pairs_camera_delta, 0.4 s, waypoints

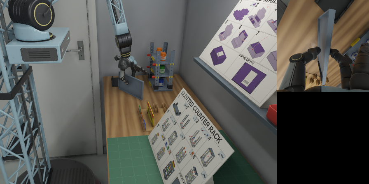R -61 -77 1495, 10 81 57, 70 -47 54, 13, tips 0 -19 176, 30 121 160, 0 17 178, -30 124 157. Base. Camera 1509, 3 -89 -45

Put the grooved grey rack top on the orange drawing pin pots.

position x=-1 y=-1 z=+1 rotation rx=-0.2 ry=+0.2 rz=-0.3 grip=-13 thumb thumb_x=+0 thumb_y=+6 thumb_z=+0 index index_x=+0 index_y=+5 index_z=-4 middle middle_x=+0 middle_y=-8 middle_z=+0 ring ring_x=+0 ring_y=+0 ring_z=+0 | base forward=+0 left=+0 turn_left=+0.0
